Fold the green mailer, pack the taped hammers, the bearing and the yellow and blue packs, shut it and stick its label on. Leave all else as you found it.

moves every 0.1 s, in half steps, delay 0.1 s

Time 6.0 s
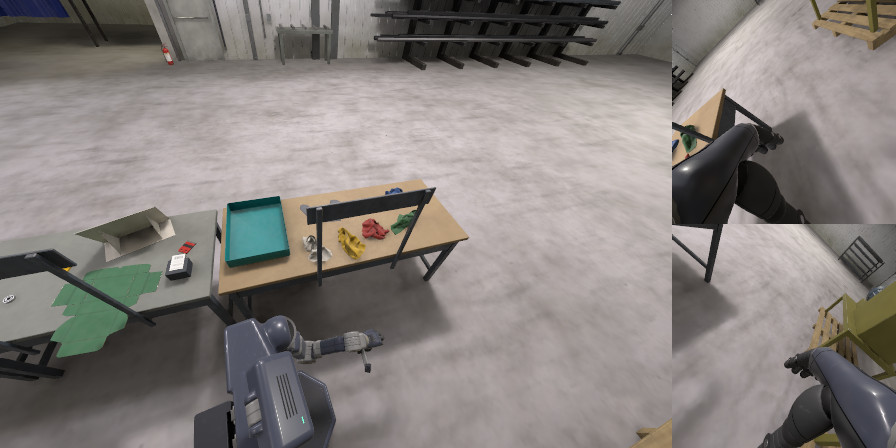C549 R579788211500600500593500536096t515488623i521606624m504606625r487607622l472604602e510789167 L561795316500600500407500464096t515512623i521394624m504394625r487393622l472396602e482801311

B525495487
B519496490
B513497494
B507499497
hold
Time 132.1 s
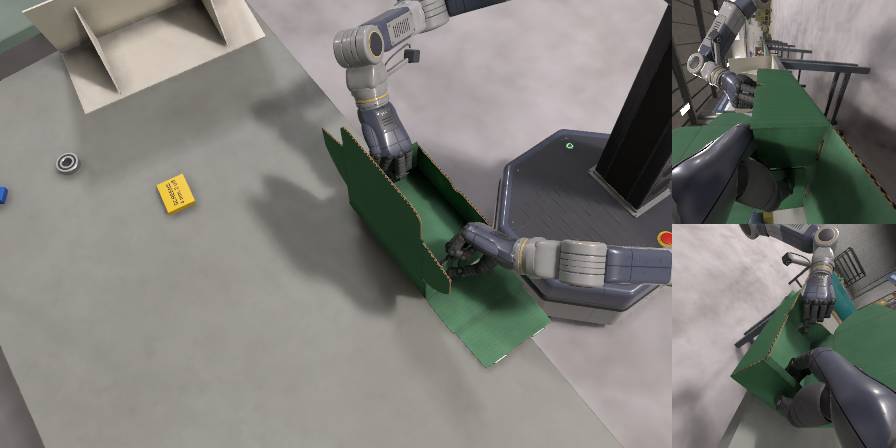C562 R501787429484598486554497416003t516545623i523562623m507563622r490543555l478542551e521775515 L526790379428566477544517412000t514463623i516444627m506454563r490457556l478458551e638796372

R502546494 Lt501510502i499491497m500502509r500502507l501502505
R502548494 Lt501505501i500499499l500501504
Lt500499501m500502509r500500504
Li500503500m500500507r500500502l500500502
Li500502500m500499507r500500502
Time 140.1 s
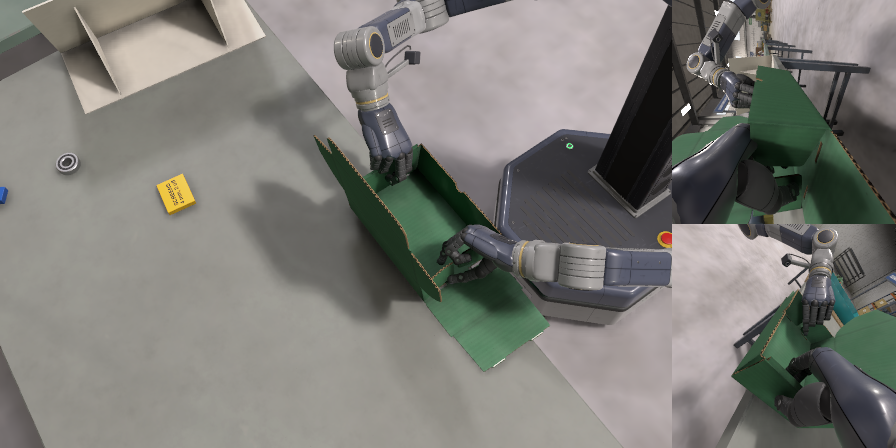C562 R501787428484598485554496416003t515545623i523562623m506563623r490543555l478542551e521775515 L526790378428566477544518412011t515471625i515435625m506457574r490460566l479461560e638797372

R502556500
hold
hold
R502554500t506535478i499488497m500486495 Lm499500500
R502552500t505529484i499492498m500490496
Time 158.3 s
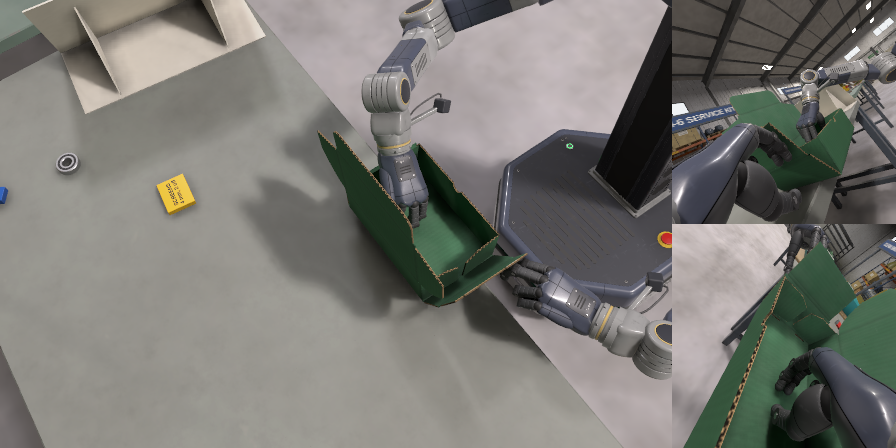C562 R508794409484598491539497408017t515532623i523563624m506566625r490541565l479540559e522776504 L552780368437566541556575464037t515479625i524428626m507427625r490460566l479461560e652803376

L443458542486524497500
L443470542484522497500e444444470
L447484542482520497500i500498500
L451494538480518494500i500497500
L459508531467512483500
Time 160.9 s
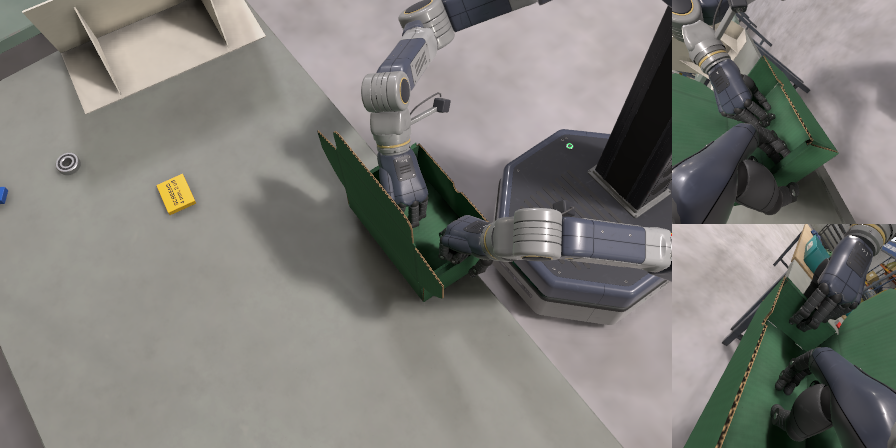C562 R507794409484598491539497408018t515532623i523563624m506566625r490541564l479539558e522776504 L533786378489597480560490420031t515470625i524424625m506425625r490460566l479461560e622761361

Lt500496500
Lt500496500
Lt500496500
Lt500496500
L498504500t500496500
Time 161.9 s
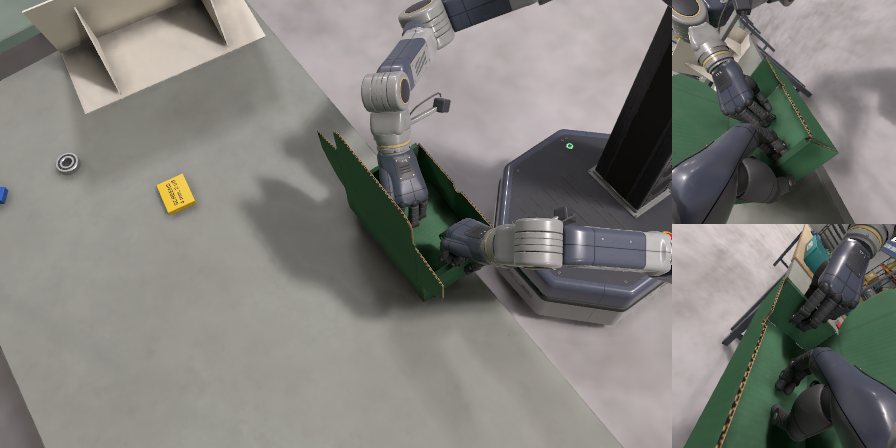C562 R507794409484598491539497408018t515532623i523563624m506566625r490541564l479539558e522776504 L533787378488598483559494420021t515460625i524424625m506425625r490460566l479461560e622762362

L507494492534508525500t506462476i498522494m499523491r500500497
L505492492536508527500i498522494r500500497l501500497
Ri501503501 L505490492536508527500t505466478m499521491r500500497e517544507
Rt500498501 L506488494532508525500t505465478i498518494m499519491r500500497l501499498
L506490494529506520500t505468480r500500497l500500498
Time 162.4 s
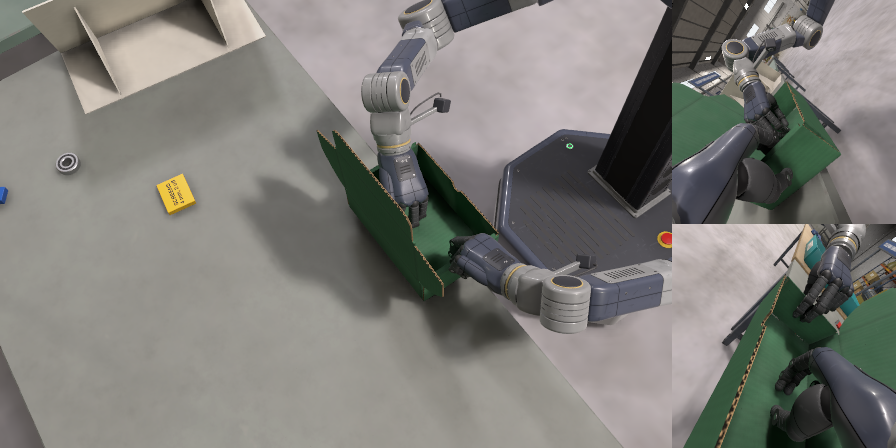C562 R508794409484598491539498408019t515531623i523562623m506566625r490541564l479539558e522776504 L534787377465592518549534420003t516452621i524434624m506433624r490460561l479461555e629776363

Rt500500501i501503502m500499500r500500499 L505490492525506518500
Rl500500499 L504488494521506516500i498518494m500519491r500499497l500500498
Rt500498501r500500498 L506486496515504511500
Rr500500499
Rt500496501m500501500 L504482502492498495500t505467479m500517491r499499499l500499499
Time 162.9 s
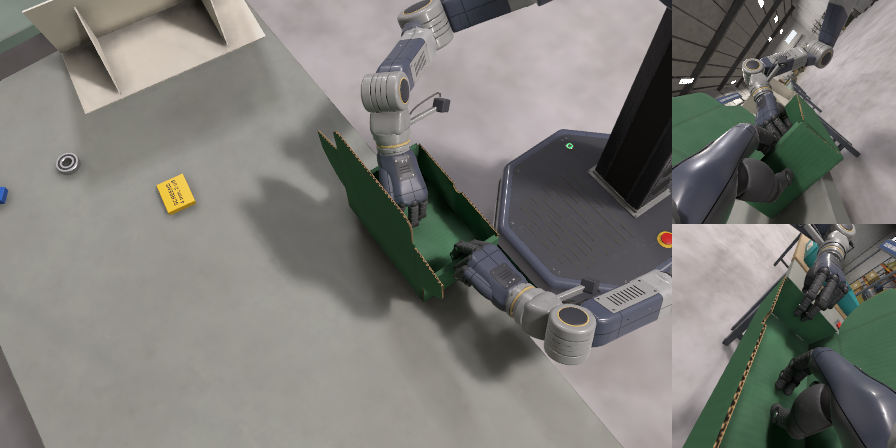C562 R507794409485598491539498408017t515533623i523564624m506565625r490541563l478540557e522776504 L533787376457585532542550424005t516453622i524432624m506434625r491459558l479461553e629783365

Rr500500501 L499482508475494484500
L497486512468492475500e491444481
Ri501503501l501500501 L495494514464492473500i497516494m498518490r500499499l500499499e485438483
Rr500500501 L493498513464492475500t504466478i497517494m498519490
L491498511468492477500
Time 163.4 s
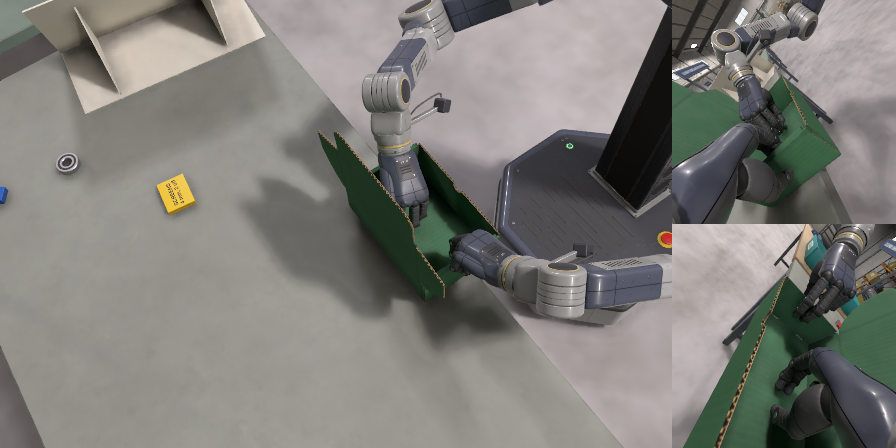C562 R508794409484598491539498408018t515532623i523563624m506566625r490541563l479539557e522776504 L534787377474597504555518418004t516453622i523435623m506435624r490458556l478459551e628772362

Rt500496501 L493498510481496486500i498515496m499517492r500499499l500499500
L496500506t505463477i498514496
hold
Rr500500501l500500501
L496502504
L496512504498498498500t505462475
L496522506
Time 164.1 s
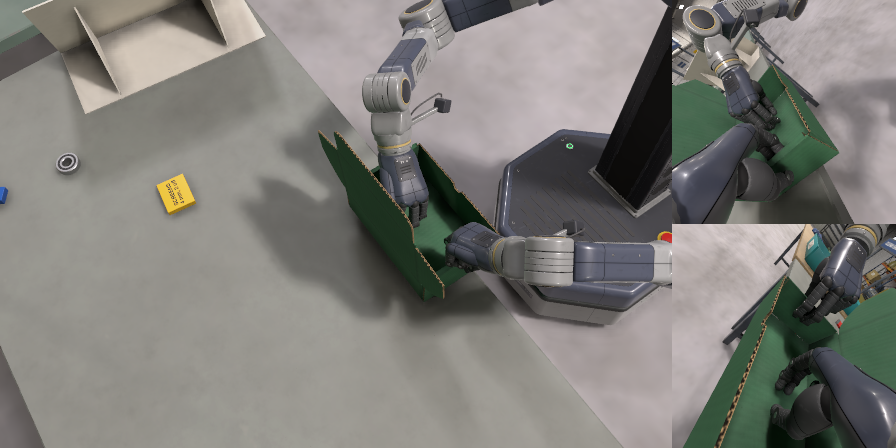C562 R508794409484598491539498408018t515532623i523563624m506566625r490541565l479539558e522776504 L533786377482598492557504418003t515454623i523437624m505436623r490457556l478458551e625766361

L496528506496500498500
L494534506t507462475i499515495
L494536506
L494540504
L494544504
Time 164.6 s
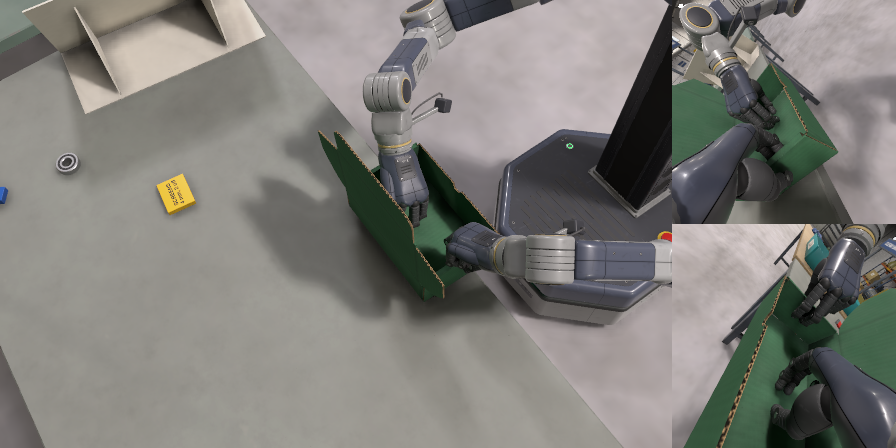C562 R508794410484598491539498408018t515532623i523563624m506566625r490541565l479539559e522776503 L534787377481598491558503419003t514454623i523437624m504436623r490457556l478458551e625767361

L494546506
hold
L494546504
hold
hold
R495480508 L494538506
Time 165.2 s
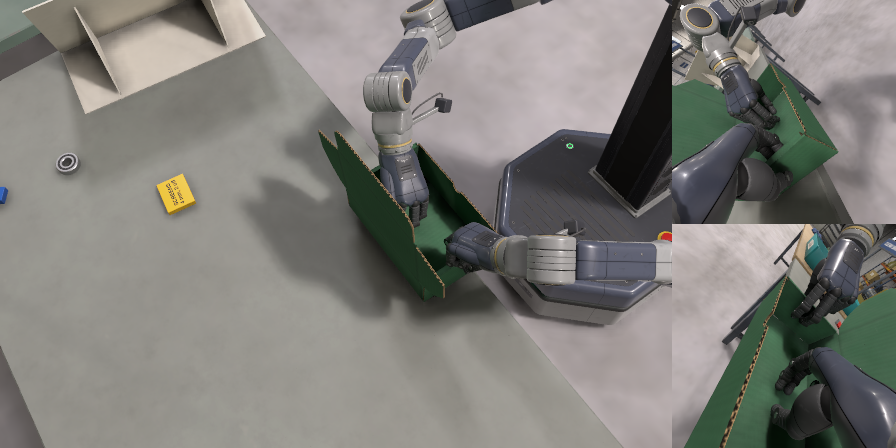C562 R508794410483598491539498408018t515532623i523563624m506566625r490541565l479539559e522776503 L533787377480598491558504419003t514454623i524437624m504436623r490457556l478458551e625767361

R495436510 L494528506
R495400508t500497500m500501500r500500501l500500501 L494520506
R499394510500502500500e487432489 L498510500e496490500
R505420514500508498500 L494508498
R503466512
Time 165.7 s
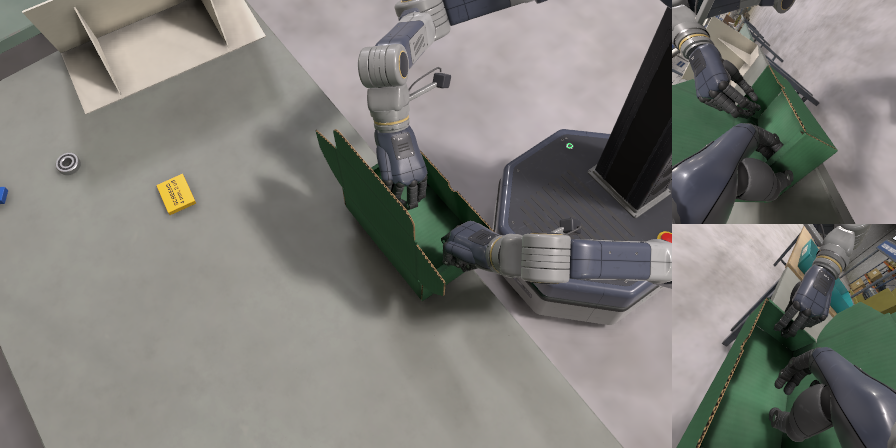C562 R507776412484598493538499408024t515527624i524566625m506567625r490541566l478539559e520765501 L532787378482598491557503418003t515454623i524436624m504435623r490457556l478458551e624766361

R502494506
R502500502
L502498502500500500500
hold
hold
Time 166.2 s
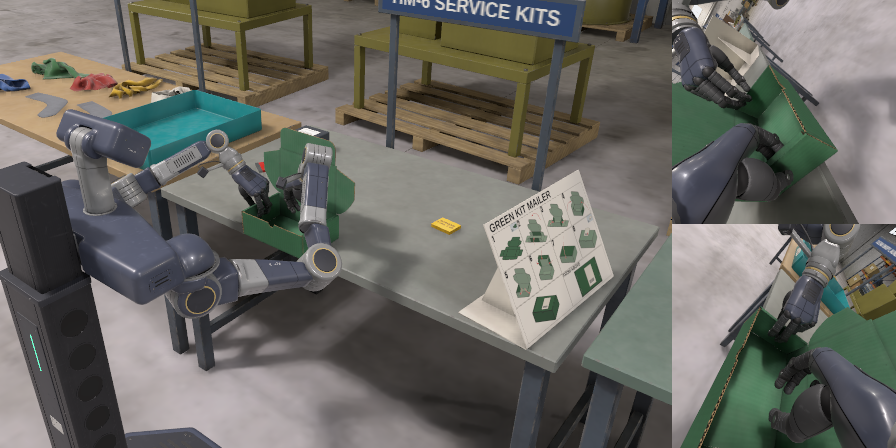C529 R476717650513599511438499579025t515527624i524566625m506567625r490541566l478539560e491707562 L442731676514598514421503561003t515454623i524436624m504435623r490457556l478458551e349710664

R499498497
L498502499
hold
R500484489501506503500 L500502504
R499464476500516504500 L504504510501500503500
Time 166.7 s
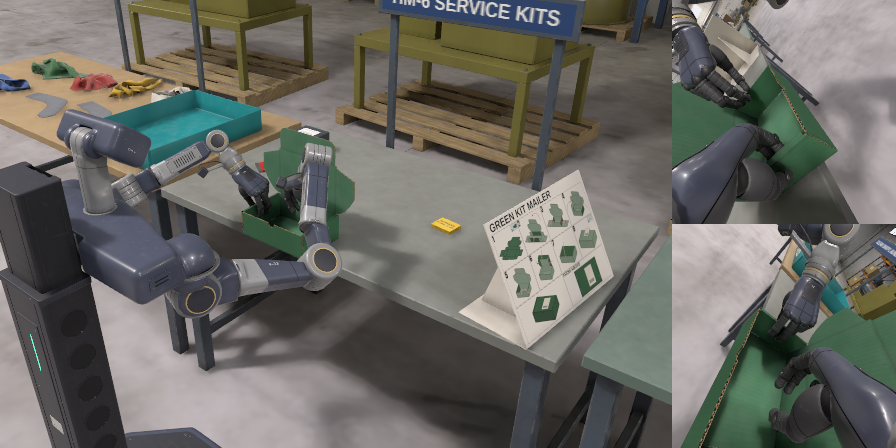C529 R476717650512599511438499579025t515527624i524566625m506567625r490541566l478539560e491707562 L442732677514598514421503561003t515453623i524436624m504435623r490457556l478458551e349710664

R504464452501530507500 L517504526
R512482427502542512500 L532502543
R517496414502546516500 L544502552
R516500412500548515500e521530422 L545504555502498501500
R514500413500548515500e515524424 L537504547
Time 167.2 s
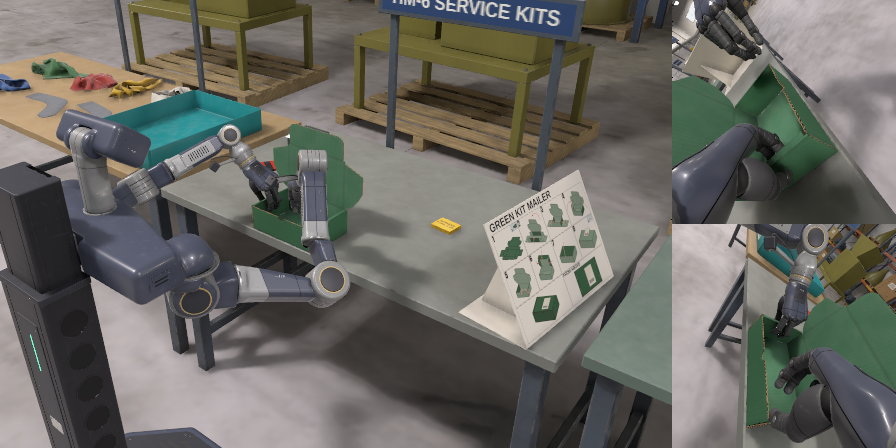C529 R478711633506599509469493595025t515527624i524566625m506567625r490541566l478539560e495711549 L450732687513598513421502561003t515453623i524435624m505435623r490457556l478458551e359706664

R513498415500548515500 L526502536
R509498439500534511500 L515502521
L505504509
R499500497
hold
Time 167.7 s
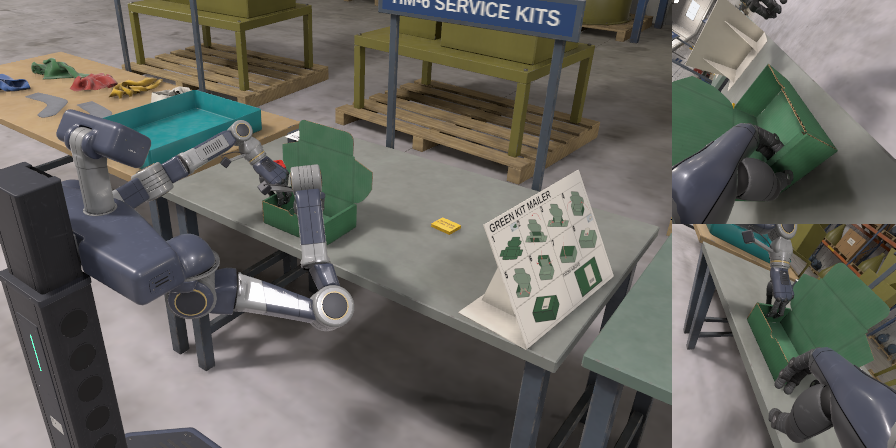C529 R480711618500600510499490600025t515527624i524566625m506567625r490541566l478539560e498716534 L455732693513598514420502561003t515453623i524436624m505435623r490457556l478458551e371700661

hold
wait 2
R497498497
R497496497
hold
hold
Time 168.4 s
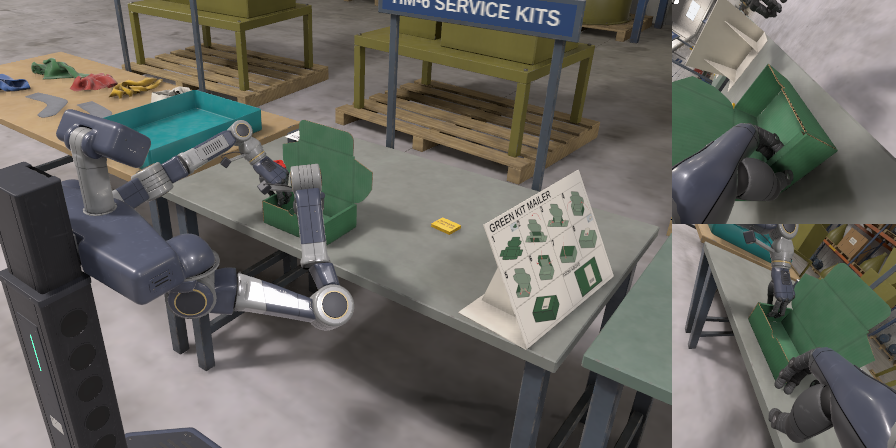C529 R480710617500600509498491600025t515527624i524566625m506567625r490541566l478539560e498716534 L455732693513598514420502561003t515453623i524436624m505435623r490457556l478458551e371700661

R498500499
L498500499500500500500
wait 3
Lt505466479i497515495m501516493
Lt502484492i499507498m501507497
L498502499t500501500i501500500m499500500
Lt500502500i501498500m499498500
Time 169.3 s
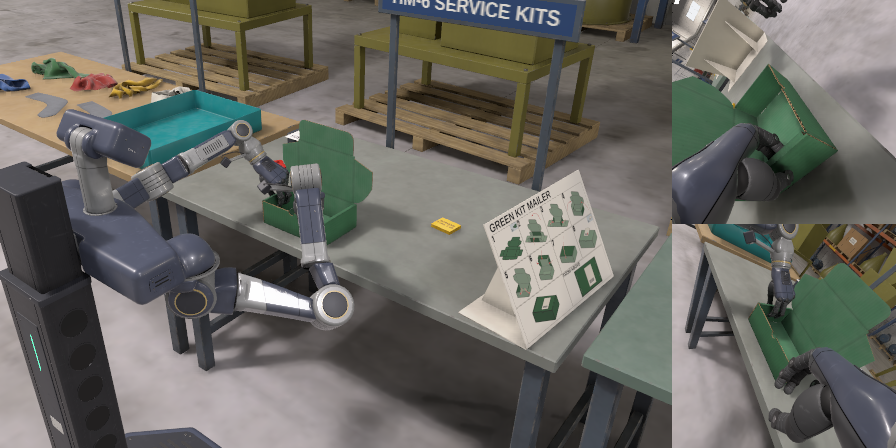C529 R480710617500600509498491600025t515527624i524566625m506567625r490541566l478539560e498716534 L455732694513598514421502561004t515454623i523435624m506435624r490457556l478458551e371700661

Lt500502500i500497500m499497500
Lt500503500i500496500m500496500
Lt500517501i500489501m500490501r500501502l500501501
Lt500529501i500482501m501482501r500502507l501502505
Li499486501m501486501l500501503
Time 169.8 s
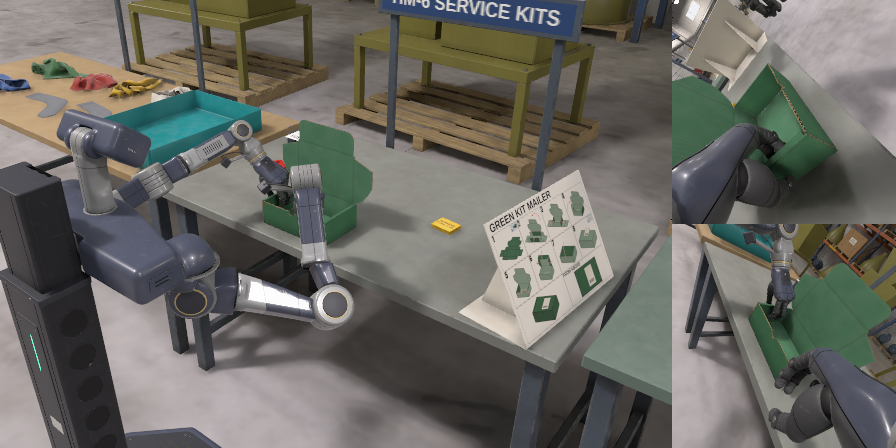C529 R480710617500600509498491600025t515527624i524566625m506567625r490541566l478539560e498716534 L455732694513598514420502561025t515466624i524426625m505426624r490458557l478459552e371700661

Li499494500m501494501r500503507l501502505
Li500502500m501502500r500502507l501501504
Lt500502500i500504500m501505500r500500507
Lr499499506l500500502
Li500502500m500502500r499498505
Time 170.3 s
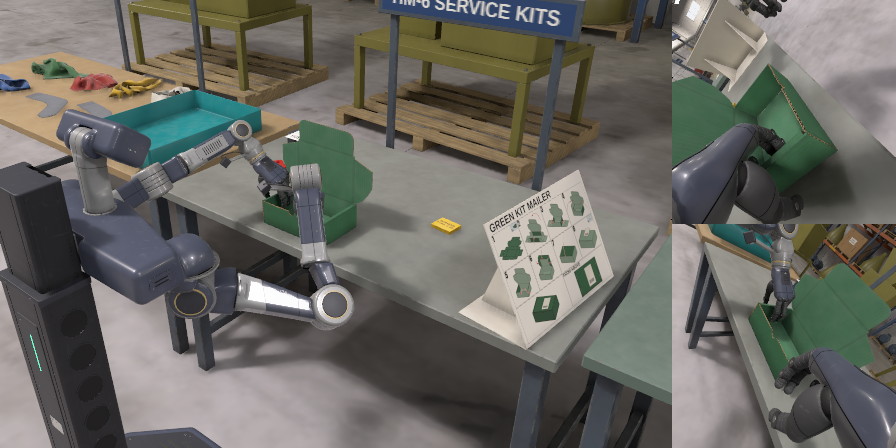C529 R480710617500600509498491600025t515527624i524566625m506567625r490541566l478539560e498716534 L455732694513598514420502561053t515486624i524418626m506419625r490461567l479461558e371700661

L499502497l500500501
Lr500499503
L500500496
L498476495
L495440491
L486418481498492499500r500501498
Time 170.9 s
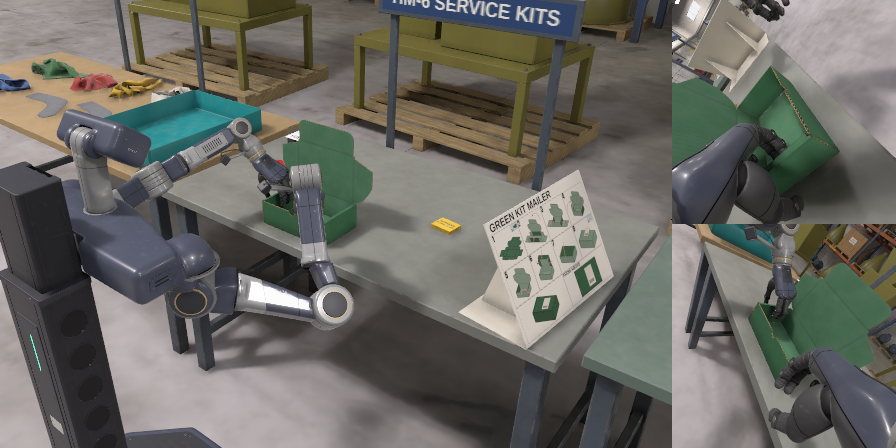C529 R480711617500600509498491600025t515527624i524566625m506567625r490541566l478539560e498716534 L455730694513598514420502561052t515486624i524420626m506420625r490460571l479461560e371699661

L476418473496484500500r501501497
L463438468494472500500r500501497e443496518
L452466459492462499500r500500498e416516522
Re499502502 L441486453487456499500r500500498e405528518
L437492449486454498500e410528509
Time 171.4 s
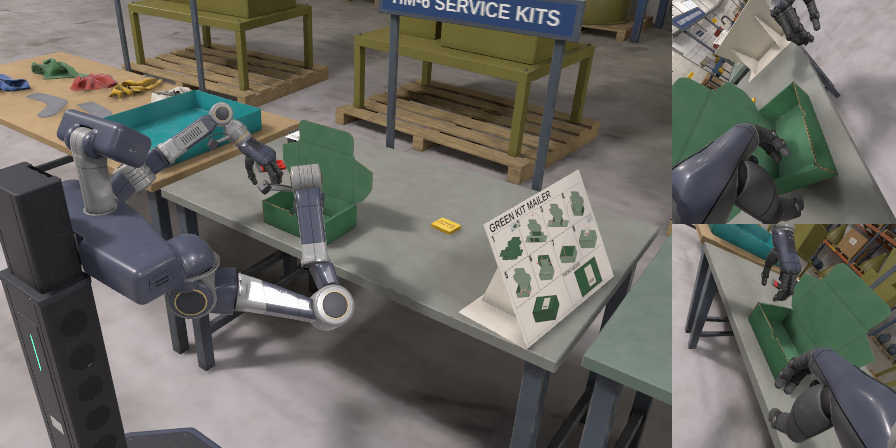C529 R480711617500600509498491600025t515527624i524566625m506567625r490541566l478539560e498716534 L446712685510599512408505539052t515486624i524420626m506420625r490461568l479461560e358696664

L436494444486452497500r500499499e409522502
L436498444488452497500r500499499
L436496444487452499500
L436496444486452498500
L450496458488464497500
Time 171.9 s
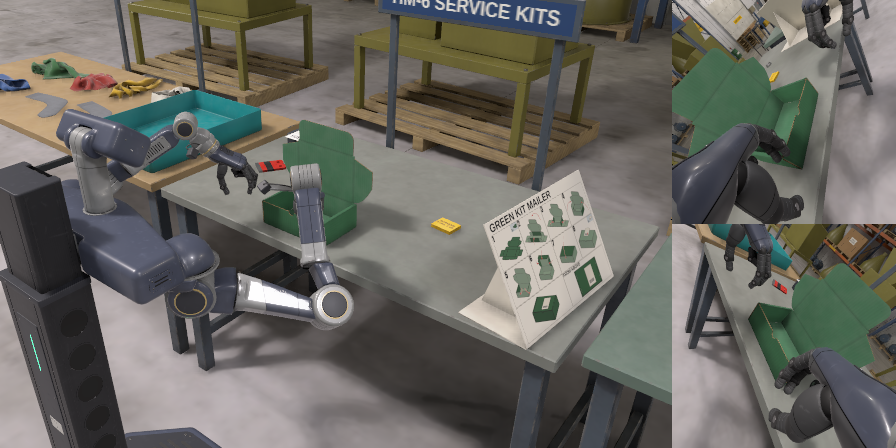C529 R480710617500600509498491600025t515527624i524566625m506567625r490541566l478539560e498716534 L428711670509600505401509493052t515486624i524420626m506420625r490460566l479461560e333701665

L476498480494484500500
hold
L501500498499500502500
hold
hold
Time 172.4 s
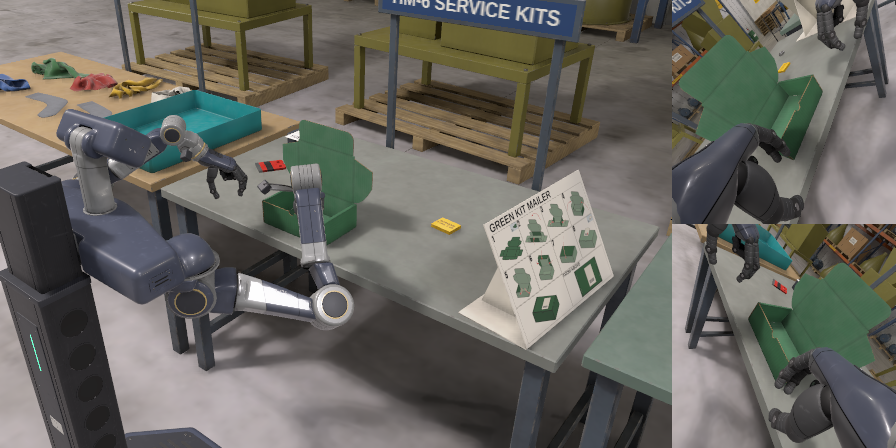C529 R480711617500600509498491600025t515527624i524566625m506567625r490541566l478539560e498716534 L423711667509600502402509481052t515486624i524420626m506420625r490460566l479461560e326702664

hold
hold
L496498499
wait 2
L499498497
hold
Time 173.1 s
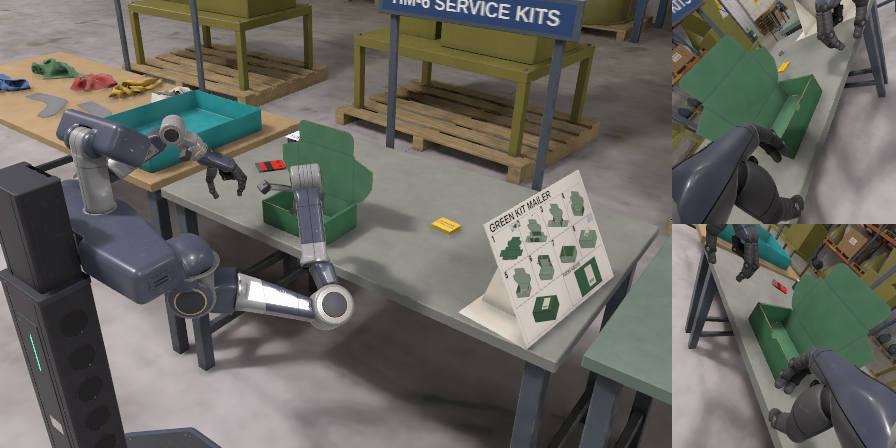C529 R480710617500600509498491600025t515527624i524566625m506567625r490541566l478539560e498716534 L423711666509600502402509481052t515486624i524420626m506420625r490460566l479461560e326702664

hold
R498494499 L499492497e500486500
R498484499e500484500 L498484499e498480499
R499474497e500474500 L498474499e500474500
R499466497e500466500 L499466497e502468501
R499456497e501458503 L499458497e504460501
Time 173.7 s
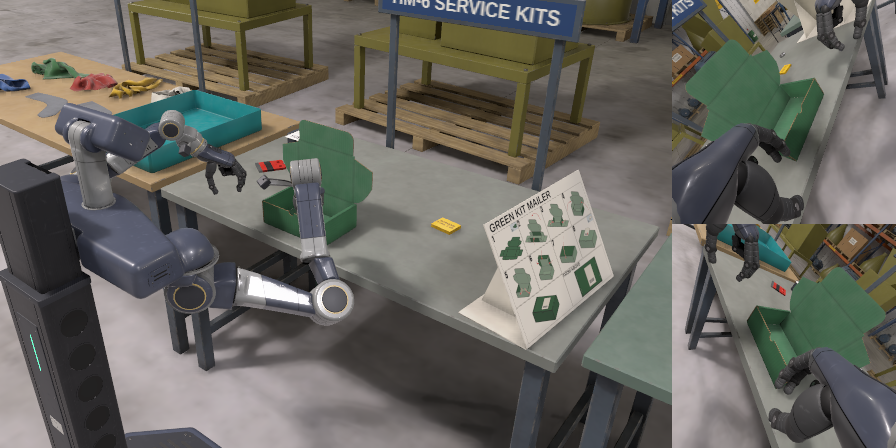C529 R480706617500600509498491600025t515527624i524566625m506567625r490541566l478539560e498712534 L423706666509600502402509481052t515486624i524420626m506420625r490460566l479461560e326698663

R499448497e501452507 L498450499e506456502
R498452499e500456506 L498452499e506458502
R500458500e499458504 L499456497e504458501
R501460498e499460502 L499458497e502458501
R499462497e500462500 L499462497e502462501
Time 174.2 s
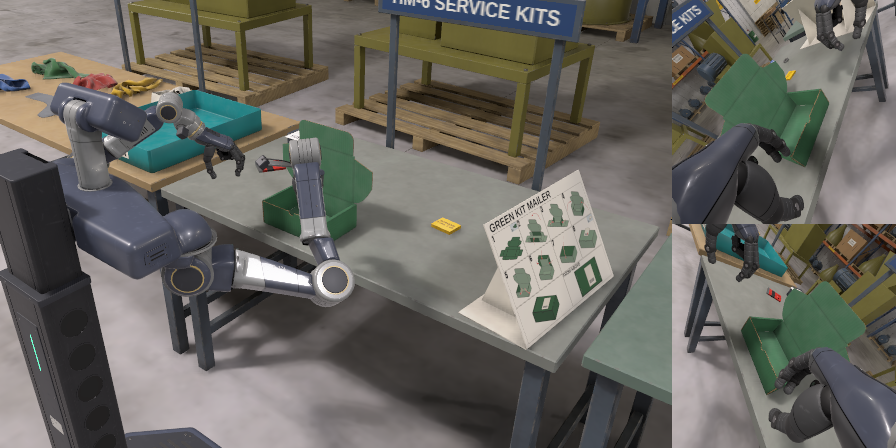C529 R480694618500600509498491600025t515527624i524566625m506567625r490541566l478539560e498700535 L423694666508600502402509481052t515486624i524420626m506420625r490460566l479461560e326686664

R499460497e499462502 L498460499e502462501
R499458497e499458502 L498458499e504460501
R498460499e499460502 L499458497e502460501
R498460499e499460502 L499458497e502460501
R499460497e499460502 L501460498e502460501
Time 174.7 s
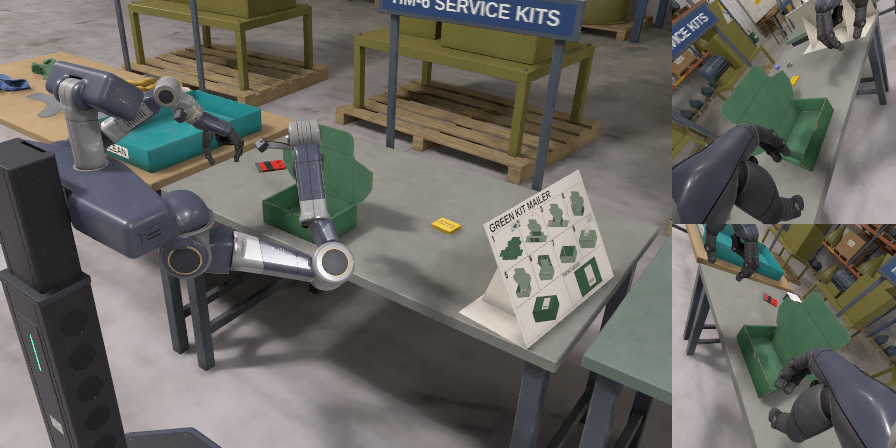C529 R480683618500600509498491600025t515527624i524566625m506567625r490541566l478539560e498689535 L423683666509600502402509481052t515486624i524420626m506420625r490460566l479461560e326675664

R499458497e499460502 L500460500e502460501
R499458497e499460502 L498458499e502460501
R499458497e499458502 L499458497e502460501
R499460497e499460502 L499460497e502460501
R498462499e499460502 L499460497e502462501
